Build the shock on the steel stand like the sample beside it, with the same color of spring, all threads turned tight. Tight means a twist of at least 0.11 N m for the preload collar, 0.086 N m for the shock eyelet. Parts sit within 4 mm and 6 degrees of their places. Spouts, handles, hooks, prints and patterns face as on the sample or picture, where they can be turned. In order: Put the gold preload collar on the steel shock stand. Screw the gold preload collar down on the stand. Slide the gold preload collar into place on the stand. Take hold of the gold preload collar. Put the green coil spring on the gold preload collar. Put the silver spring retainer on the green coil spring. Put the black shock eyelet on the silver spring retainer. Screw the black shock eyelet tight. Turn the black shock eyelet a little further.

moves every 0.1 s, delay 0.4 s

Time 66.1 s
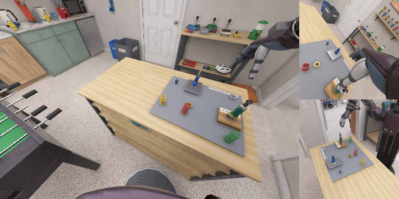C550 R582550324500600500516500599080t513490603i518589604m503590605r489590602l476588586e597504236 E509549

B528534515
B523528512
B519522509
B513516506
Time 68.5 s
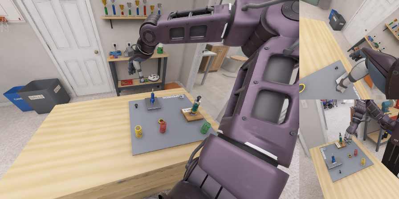C539 R480555351500600500435500576080t513490603i518589604m503590605r489590602l476588586e557508306 E459538

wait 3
Ri499500500m500490501r500495501l500499500
Ri497500500m500463490r500472498l501485506
Ri496500500m501451469r501448478l504459500
Ri496500500m502464462r502454460l506448478
Rm501484471r501476459l504464462
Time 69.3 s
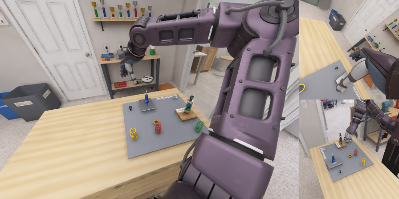C539 R477555350500600500434500575080t513490603i518589604m503587606r489589602l476587586e555509307 E458538

Rm501496488r501494475
Rm500498494l500500485
Rm500500496r500500496l500500496
R500498499
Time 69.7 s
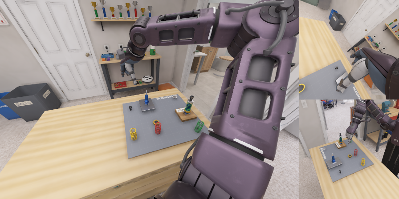C539 R477555350500600500434500575061t513490603i513589604m505538569r491534566l482533568e555509307 E458538

R500494499l501500498
R501492499t500502501i500499501
R503494499499500501500
R507503500497500503500t500505501i500496501l500500499
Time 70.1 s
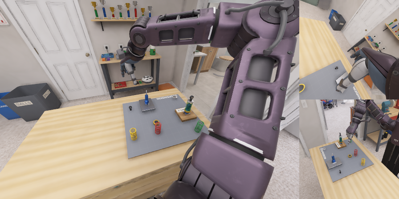C539 R477555350500600500434500575061t513489603i513589604m505537563r492534556l482533553e555509307 E458538

R513516502495500505500t500505501i500496501l500500499
R519531503494500507500t500516503i500486503m500500498r500500499l500500498
R523543503493500508500t500503500i500498499m500499500r500500501l500500499
R524551502493500508500t500508499i500495498m500500501r500500501
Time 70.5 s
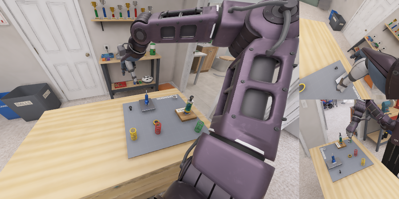C539 R479553350498600498434500575057t513492604i513585605m505537562r492534555l482533551e557510307 E458538

R525554502493500508500
R523550501493500508500t500506499i500497498
R519542500494500507500i500499499
R515536499495500505500t500508500i500491500m500500499r500500499e518544497
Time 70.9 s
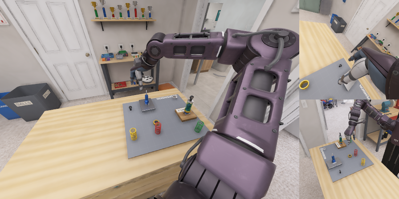C539 R487569351487599489434500575042t513501605i513576607m505536562r492534556l482533550e569525311 E458538

R512534499495500504500t500516499i501482499m500500497r500500497l501500498e511510492
R516539499494500505500t500499500i500501500m500499500r501500500l501500500
R522546500493500507500m500500501r500500501l500500501
R526549500493501508500i499509500
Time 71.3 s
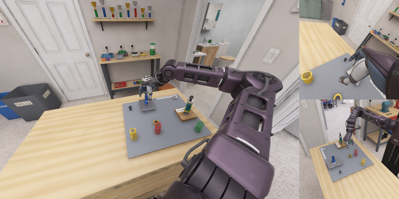C539 R495587351477595481434499575033t513508604i513570605m505537563r492534556l482533550e580548311 E458538

R525548500493501507500
R521543499494501506500
R517537498495500505500
R512526498497500503500
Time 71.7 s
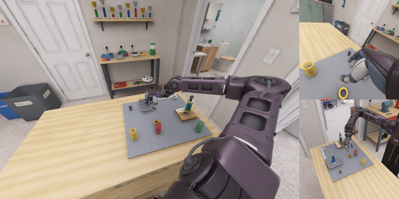C539 R503603352468591472433500575032t513509605i513570605m505537562r492534555l482533550e583546307 E458538

R507517499498500502500
R503508499
hold
hold
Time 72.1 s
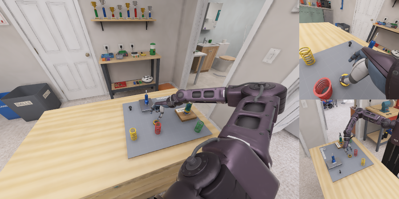C539 R510618351461586466434500575033t513508604i512570605m505537562r492534556l482533550e585551307 E458538

hold
hold
hold
hold
R498499499
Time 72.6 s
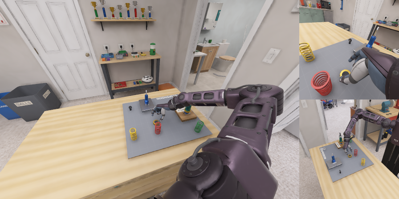C539 R511620351460585466434500575033t513508604i512570605m505537562r492534556l482533550e585552307 E458538

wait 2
R499500499
hold
R500502499
R500505499
R500511499499500500500
R500517500
R501520500
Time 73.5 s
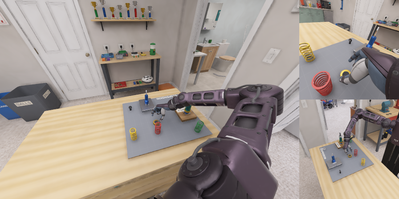C539 R510620351460585466434500575033t513508604i512570605m505537562r492534556l482533550e585552307 E458538

R500518500
R499514499
R499509499
R499504499
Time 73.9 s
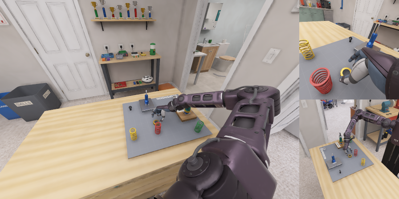C539 R511625351460585465434500575033t513508604i512570605m505537562r492534556l482533550e584556308 E458538

hold
hold
Rt499513500i500488500
hold
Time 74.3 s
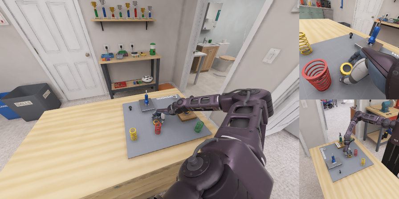C539 R511630351460585465434501575033t513508604i512570605m505537562r492534556l482533550e583558309 E458538

Rt500503500i501497500
Rt500508499i501493499m500500498r500500499l501500499
R499501500t501513497i502487497m500500497r500500497l501500498
Rt500510498i501490498
Rt500511498i501490498m500500497l501500498
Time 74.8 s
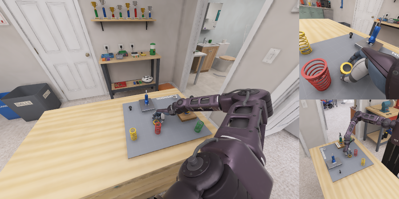C539 R511630351460585465434500575024t513514605i513565605m505537562r492534556l482533550e583558309 E458538

Rt500513498i501489498r500500498l501500498
Rt500515497i501488498m500500497r500500498
Rr500500498l500500498
Rt500517497i501486497m500500497r500500498l500500498
Rt500516497r500500498l500500498
R498496500
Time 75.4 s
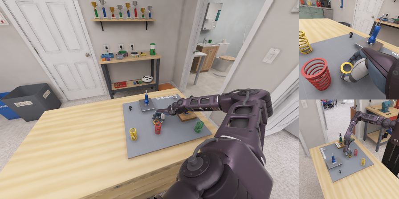C539 R511630351460585465434501575022t514515604i513562605m505537557r492534552l483533547e583558309 E458538

R498490500m500500498r500501498l500501499
R498479502500501500500t501513498i501488498l500501499
R497468504500502500500t501509499i501493499m500501498
R496456508500503500500t500507499i500494499m500501500r500501499l500501499
R494449511500504500500l500501500
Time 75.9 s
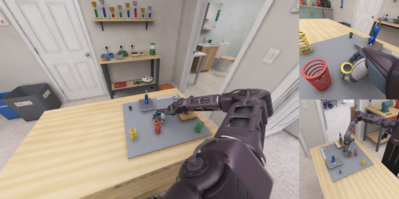C539 R511629351460585465434501575021t513516604i513562605m505537554r492534549l482533544e583557309 E458538

R493445514500505500500m500500502r499501500
R493444516500506500500t501509499i501491499
R492449519500507500500t501508499i502492499
R489456524500509501500t501509499i502490499m500500499
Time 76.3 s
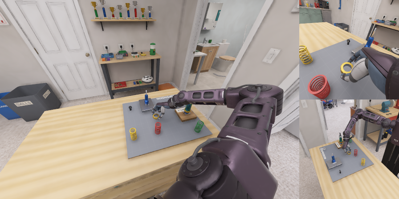C539 R510613354459585466437501578022t513515604i512563605m505538553r492535548l482535543e585551307 E458538

R485469532500512501500t500511498i501489498r500501499e489515515
R482480540501515500500t501513498i501488498l500500499e482542524
R482493546501517500500t501514497i501486497e471569530
R482501550500519501500t502516497i502485497
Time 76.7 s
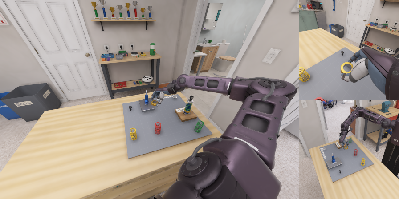C539 R507593362456585470445501583022t513515605i513563605m505538554r491535548l482535544e584548307 E458538

R481505545500518501500t501515497m500500499
R481507536501514500500
R486505524501510499500
R491504514501506499500
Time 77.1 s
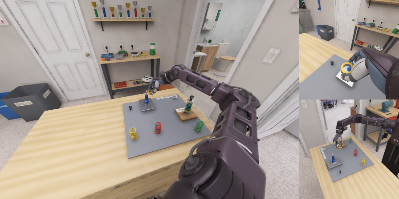C539 R501588380450585481465501594021t513516604i513562605m505538553r491536547l482535543e573569317 E458538

R496501506501503500500t501513497i501487497
R498500501t501508499i500492499
Rt501506499i500493499m500500501
Rr500500501l500500501
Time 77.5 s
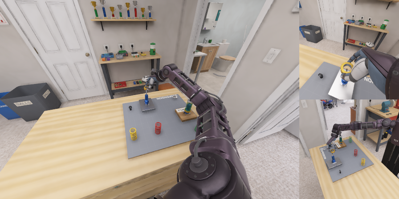C539 R496591391448585488479501598021t513516604i513562605m505538553r491536547l482535543e562577323 E458538

Rm500500502
R499502499r500499501
R499506499501500499500
R499514499
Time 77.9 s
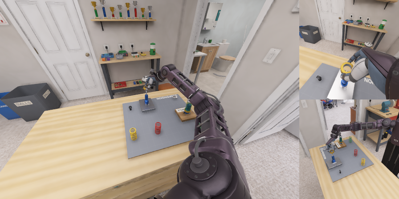C539 R495591392448585489480500598022t514515604i513563605m505538553r491536547l481535543e562577323 E458538

R499523499
R499527499
R499526499
R499522499500500499500
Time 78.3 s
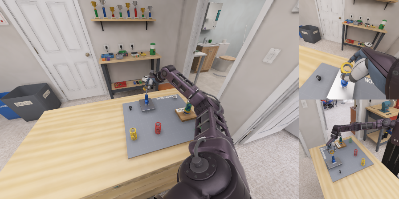C539 R495594392449585490480500598022t514515604i512563605m505538555r491535548l481535544e562578323 E458538

R499519499
R499517499
R500519499
R499520499
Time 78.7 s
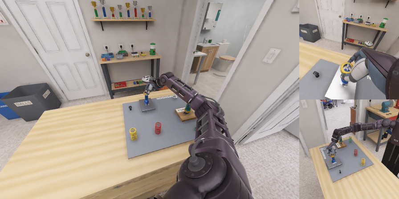C539 R495605392449585490480500598022t514515604i512563605m505538555r491535548l481535544e563582321 E458538

R499520499
R499516499
R499512499
R499508499
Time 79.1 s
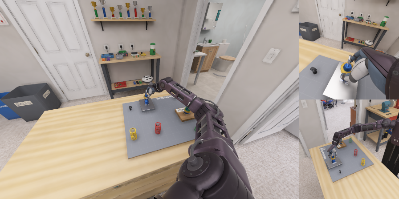C539 R495612392449586490480500598022t514515604i512562605m505538555r491535548l481535544e563584321 E458538

R499505499
R500503499500500501500t500504500i500497500
Rt500501500i500501500
R500502500499500502500t500498500i500503500
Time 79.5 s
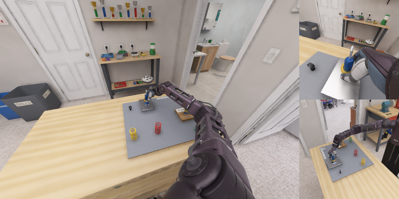C539 R495618392449586490480500598022t513515604i512562605m505538555r491535548l481535544e562586320 E458538

R500501500499500504500t500496500i500504500
R501500499499500505500
R501499499499500504500
R501499499500500504500t499500500i500501500m500499503r500500502l500500501
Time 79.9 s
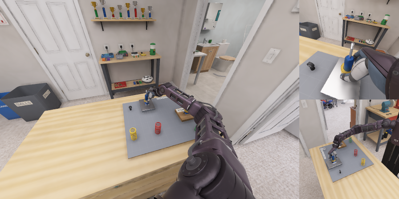C539 R495619392448585489480500598024t514514605i512564605m505538555r491535548l481535544e562587320 E458538

R500499499500500503500m500499505l501498503
R500499499500500502500m500499506r500498503
Rr500498503l500500502
Rm500500503r500499503l500500501
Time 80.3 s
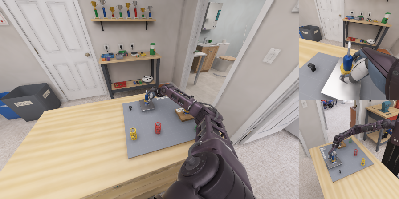C539 R495619392443581488480500598028t514511605i512567605m505537555r491535549l481535544e563587319 E458538

Rl500500501
Rr500500502l500500501
R500499497l500500501
R500500492r500500502l501500501
R501500487l501500501
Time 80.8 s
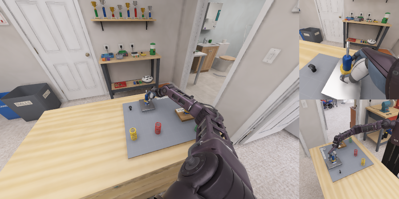C539 R495618393441580488480500598028t513511605i512567605m505536562r491533553l482533547e563588319 E458538

R506499489l500500501
R510499494l500500501
R514499495i501492500
R515499491i501490500
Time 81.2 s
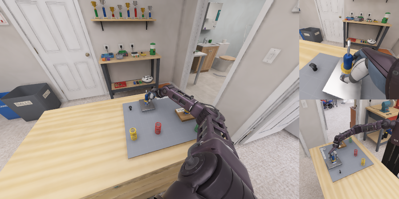C539 R496619390441580489480499598029t513511605i512570605m505537562r492533555l482533549e566587317 E458538

R512499486i501488500
R507499485i501487499
R506499493i501488499
R507499508i502491499
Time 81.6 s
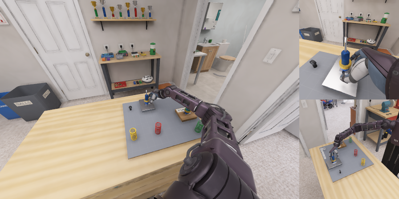C539 R501619388441580489480500598031t513511605i512574605m505537562r492533556l482533549e571584315 E458538

R503500533i501497500
R493501549i500504501
R482500539i499506501
R480499519500500500500
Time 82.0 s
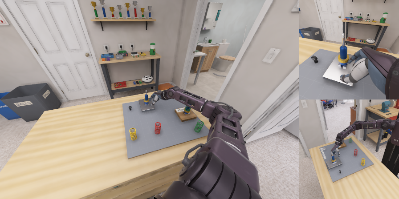C539 R504618387441580489480500598025t513511605i513561604m505537562r492533556l482533550e574581314 E458538

R489499499i500503500
R496498488
R495499484
R490500484t504498500
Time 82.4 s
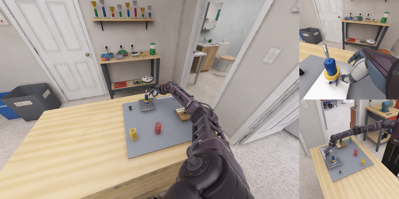C539 R500619401441580487480500598028t512511604i513566605m505537562r492533556l482533550e557588321 E458538

R486500487t506498501
R484500489t508500501
R490500484t509503501
R499500478t508506500
